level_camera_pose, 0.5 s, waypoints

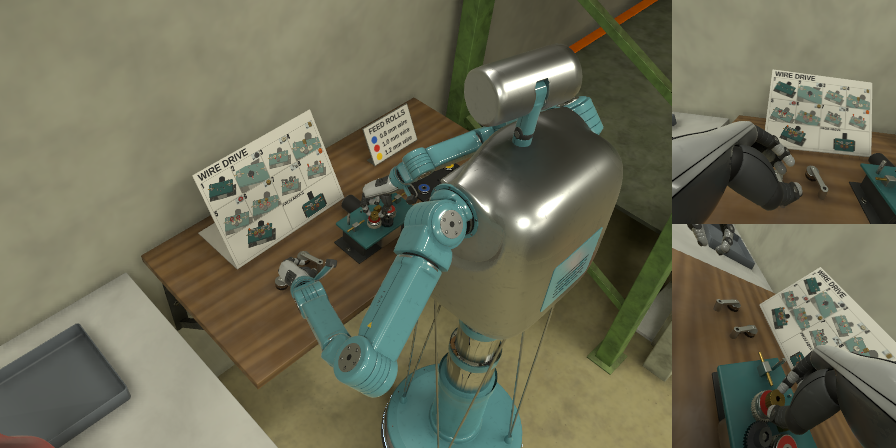R 110 1345 1294, 0 100 0, -97 0 25, 8, tips 14 31 124, 16 65 125, 6 44 65. L -76 1304 1057, 34 67 66, 89 0 -46, 22, tips 15 -29 125, 24 -66 126, 6 -65 126. Base. Camera 1461, 0 73 68, 100 0 0
R528836574500600500403500525008t500500500i500500500m500500500 L481826514534567566589500454022t500500500i500500500m500500500 B500500500

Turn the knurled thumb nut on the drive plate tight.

R527836574500600501477499597000t503513496i502486496m500501498 L481826514535567566589500454022i500499500
